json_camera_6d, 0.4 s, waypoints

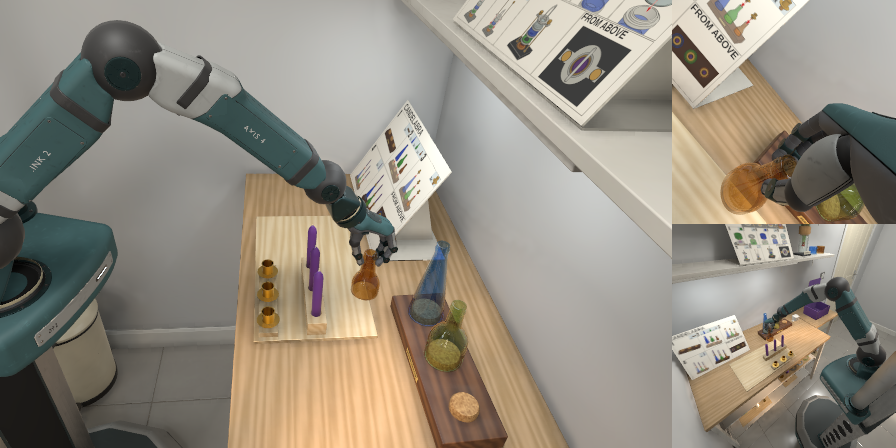R 69 71 994, -7 80 59, 95 -12 28, 20, tips 15 29 124, 21 64 125, 4 64 125. Base. Camera 793, 7 -80 -59
{"arm": {"position": [0.069, 0.071, 0.994], "rotation": [-0.301, -0.584, 0.754, 0.951, -0.124, 0.284], "gripper": 0.020, "thumb": [0.015, 0.029, 0.124], "index": [0.021, 0.064, 0.125], "middle": [0.004, 0.064, 0.125]}, "base": [0.000, 0.000, 0.000]}

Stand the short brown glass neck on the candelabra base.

{"arm": {"position": [0.119, 0.147, 0.875], "rotation": [-0.081, -0.596, 0.799, 0.994, 0.014, 0.112], "gripper": 0.006, "thumb": [0.016, 0.046, 0.119], "index": [0.021, 0.054, 0.122], "middle": [0.004, 0.059, 0.123]}, "base": [0.000, 0.000, 0.000]}
